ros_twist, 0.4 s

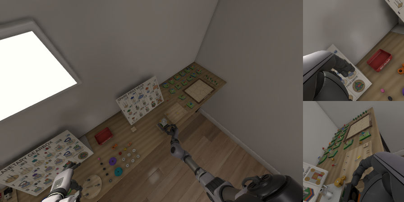R 426 -301 81, 91 20 -37, 13 -97 -19, 14, tips 15 25 109, 22 64 109, 5 45 63, -12 43 56, -28 40 52. L 369 320 300, 0 0 -100, -100 0 0, 96, tips 15 12 123, 26 -105 124, 5 -106 125, -16 -106 122, -40 -102 103. Base. Head -28 58. Camera 221 -32 990, 47 -25 -85, -47 -88 0

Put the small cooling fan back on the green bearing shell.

right_twist: {linear: {x: 0.003, y: -0.001, z: -0.006}, angular: {x: 0.02, y: -0.28, z: 0.19}}
right_gripper: {position: 0.000}
right_thumb: {thumb_x: 0.000, thumb_y: 0.000, thumb_z: 0.000}
right_index: {index_x: -0.003, index_y: -0.002, index_z: 0.000}
right_middle: {middle_x: 0.000, middle_y: 0.000, middle_z: 0.000}
right_ring: {ring_x: 0.000, ring_y: 0.002, ring_z: -0.004}
right_little: {little_x: -0.001, little_y: 0.000, little_z: -0.002}
left_twist: {linear: {x: 0.000, y: 0.000, z: 0.000}, angular: {x: 0.00, y: 0.00, z: 0.00}}
left_gripper: {position: 0.096}
left_thumb: {thumb_x: 0.000, thumb_y: 0.000, thumb_z: 0.000}
left_index: {index_x: 0.000, index_y: 0.000, index_z: 0.000}
left_middle: {middle_x: 0.000, middle_y: 0.000, middle_z: 0.000}
left_ring: {ring_x: 0.000, ring_y: 0.000, ring_z: 0.000}
left_little: {little_x: 0.000, little_y: 0.000, little_z: 0.000}
cmd_vel: {linear: {x: 0.000, y: 0.000}, angular: {z: 0.000}}
head: {pan: 0.00, tilt: 0.00}
